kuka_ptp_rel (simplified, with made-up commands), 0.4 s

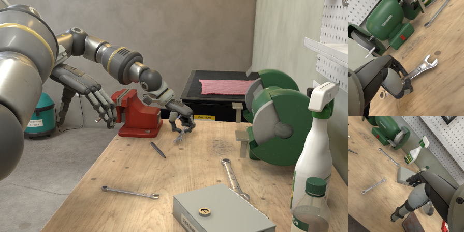R joints 119 41 -60 142 -100 113 -87, 477 -95 202, 0 0 -100, 100 0 0, 81, tips 13 -10 103, 18 89 104, 3 90 105, -11 90 102, -24 88 86. L joints -37 110 43 104 72 -30 32, 673 347 14, 10 -2 -100, -97 23 -10, 3, tips 15 -27 91, 15 -47 91, 5 -37 57, -8 -34 51, -18 -33 46. Torso joints 168. Camera 652 -742 419, -1 95 -30, 100 1 1

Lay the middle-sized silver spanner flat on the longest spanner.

L: PTP_REL {A1 0.75, A2 -0.24, A3 0.05, A4 0.30, A5 0.64, A6 -0.67, A7 -0.53}
L: GRIP(0.0)
L: SET_thumb({thumb_x 0.4, thumb_y -1.0, thumb_z -0.5})
L: SET_index({index_x 0.2, index_y 2.1, index_z 0.8})
L: SET_middle({middle_x 0.1, middle_y -1.0, middle_z -1.9})
L: SET_ring({ring_x 0.2, ring_y -0.8, ring_z -2.9})
L: SET_little({little_x -0.3, little_y -1.1, little_z -1.3})
